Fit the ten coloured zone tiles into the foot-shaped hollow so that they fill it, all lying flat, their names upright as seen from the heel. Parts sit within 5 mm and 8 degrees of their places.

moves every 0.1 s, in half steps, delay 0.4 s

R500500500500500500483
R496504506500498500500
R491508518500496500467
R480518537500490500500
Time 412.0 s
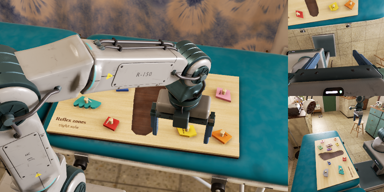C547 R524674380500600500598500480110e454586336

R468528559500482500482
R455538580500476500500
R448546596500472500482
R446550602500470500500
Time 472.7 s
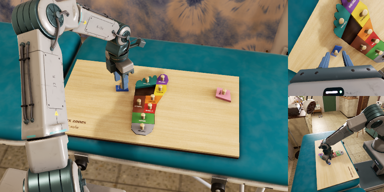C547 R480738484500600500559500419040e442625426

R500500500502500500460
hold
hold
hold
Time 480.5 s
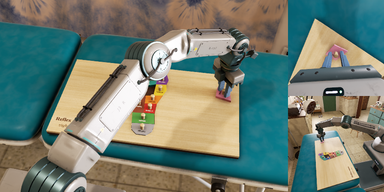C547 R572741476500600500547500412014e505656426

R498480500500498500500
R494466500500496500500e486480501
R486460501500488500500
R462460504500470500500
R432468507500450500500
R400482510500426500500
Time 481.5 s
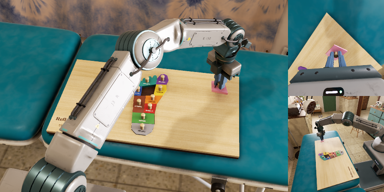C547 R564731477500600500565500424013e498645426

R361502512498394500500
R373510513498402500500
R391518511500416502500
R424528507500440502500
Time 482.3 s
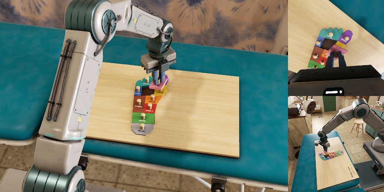C547 R510733482500600500584500553013e473621422

R502504500
R500502500500500500500
hold
hold
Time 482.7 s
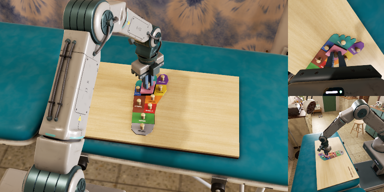C547 R504739482500600500574500567013e472623423

hold
R500504500
R500508500
R500514500
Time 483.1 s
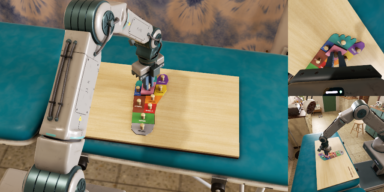C547 R504739482500600500574500567013e472623424

R500516500
R500514500
R500508502
hold
R500502500
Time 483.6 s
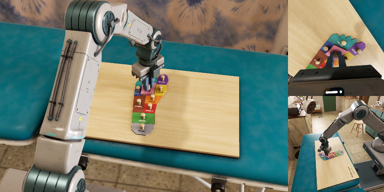C547 R504741482500600500574500567013e472624424

hold
hold
R500500500498500500513
R500498500
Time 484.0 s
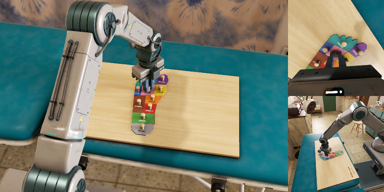C547 R504743483500600500574500567013e473625425

R500492500
R500484498
R498468498
R498452494500502502521
R499438480500508500500
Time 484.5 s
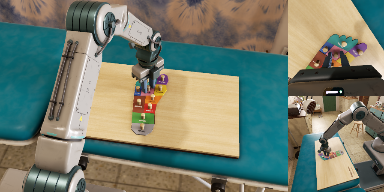C547 R504743483501600499574500567026e473625425

R500430464500516500524
R494426444500526500500e472438449
R493426428500534500524e469432439
R494428416500538500500e469432429
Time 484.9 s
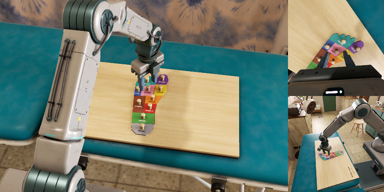C547 R504735482500600500575500566047e472622422

R494430414500540500514
R493434422500536500500
R495442436498530502500
R498460454498520502500
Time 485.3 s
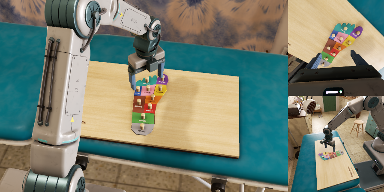C547 R503720469500600500587500550096e467609412

R499476472498512500500
R499488486500506500500
hold
hold
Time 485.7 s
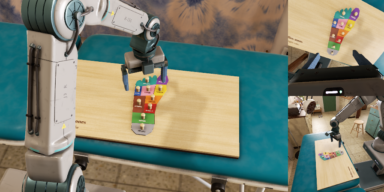C547 R502707454500600500596500528110e462597396

hold
hold
hold
hold
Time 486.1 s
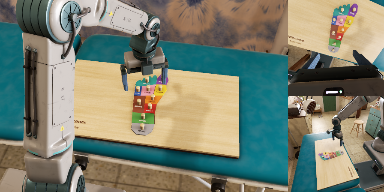C547 R502705451500600500597500524110e461595392

hold
hold
hold
hold
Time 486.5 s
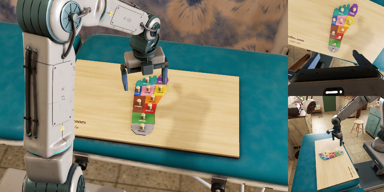C547 R502705451500600500597500524110e461595392

hold
hold
hold
hold
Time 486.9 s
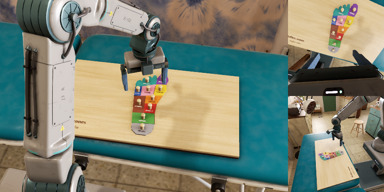C547 R502705451500600500597500524110e461595392

done
